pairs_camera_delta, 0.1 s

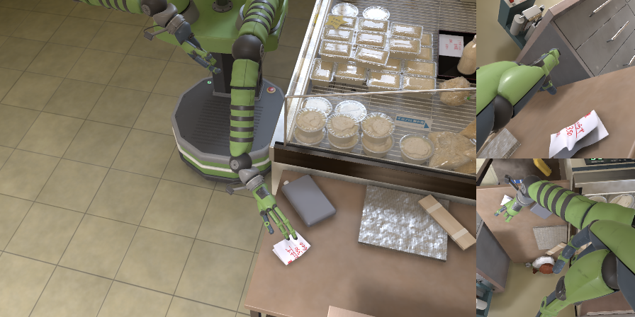R -74 -279 1480, 66 55 -51, 32 40 86, 38, tips 16 3 146, 16 79 144, 7 33 81. L 134 231 1702, 42 82 38, -40 -21 89, 0, tips 63 -122 85, 24 -116 143, 6 -137 144. Camera 2183, -6 -62 -79

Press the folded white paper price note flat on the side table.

R: position x=+0 y=+0 z=+0 grip=+1 thumb thumb_x=-1 thumb_y=+0 thumb_z=+0 index index_x=+0 index_y=+0 index_z=+0 middle middle_x=+0 middle_y=+0 middle_z=+0 | L: position x=+10 y=+41 z=+11 rotation rx=+4.3 ry=-3.5 rz=+2.4 thumb thumb_x=+0 thumb_y=+0 thumb_z=+0 index index_x=+0 index_y=+3 index_z=+0 middle middle_x=+0 middle_y=+3 middle_z=+1
